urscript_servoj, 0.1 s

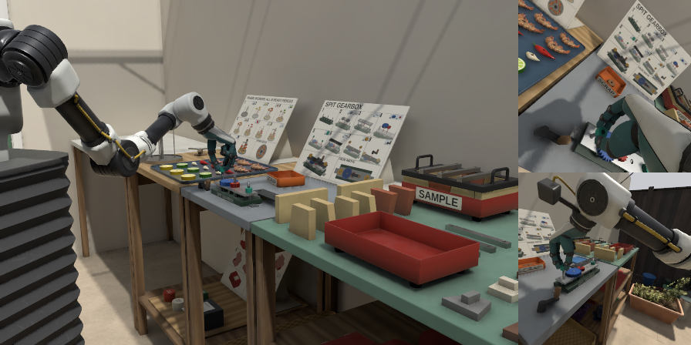R joints 38 1 76 -21 -82 34, 614 -297 86, 0 0 -100, 80 -60 0, 11, tips 15 32 124, 24 58 125, 6 60 125, -10 42 56, -22 42 51. Torso joints 377. Base. Camera -783 -1009 386, 90 38 -20, 38 -92 -1
servoj([0.6616, 0.0122, 1.3283, -0.3636, -1.4305, 0.5923])
rq_move(225)
set_thumb([0.015, 0.032, 0.124])
set_index([0.024, 0.058, 0.125])
set_middle([0.006, 0.060, 0.125])
set_ring([-0.010, 0.042, 0.056])
set_little([-0.022, 0.042, 0.051])
set_torso([0.377])
set_base([0.000, 0.000, 0.0000])

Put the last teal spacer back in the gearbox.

servoj([0.6572, 0.0122, 1.3171, -0.3646, -1.4165, 0.5979])
rq_move(255)
set_thumb([0.016, 0.044, 0.121])
set_index([0.023, 0.053, 0.124])
set_middle([0.006, 0.053, 0.122])
set_ring([-0.011, 0.043, 0.055])
